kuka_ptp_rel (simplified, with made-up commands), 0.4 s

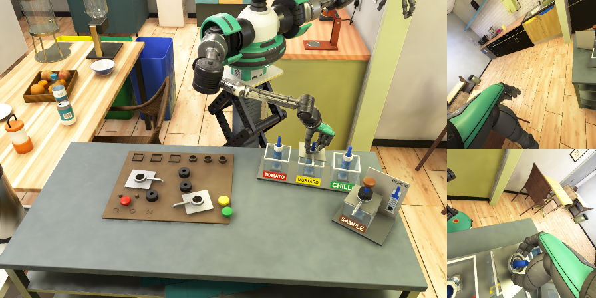R joints 96 51 -104 91 115 -56 -51, 503 -172 138, 2 -12 -99, 17 98 -11, 37, tips 13 17 124, 24 69 126, 7 69 125, -10 43 56, -22 41 51. L joints 112 86 -63 108 92 -100 22, 381 399 464, 0 0 -100, -100 0 0, 96, tips 15 12 123, 21 -106 124, 4 -106 125, -13 -107 122, -28 -104 102. Torso joints 338. Base. Camera 1083 -1080 985, -59 49 -64, 65 76 -1

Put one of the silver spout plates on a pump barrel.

R: PTP_REL {A1 -1.67, A2 0.15, A3 0.45, A4 -0.51, A5 0.76, A6 1.24, A7 -1.45}
R: GRIP(22.4)
R: SET_thumb({thumb_x 1.4, thumb_y -0.1, thumb_z 0.0})
L: PTP_REL {A1 0.02, A2 -0.07, A3 0.01, A4 0.04, A5 -0.02, A6 -0.05, A7 0.09}
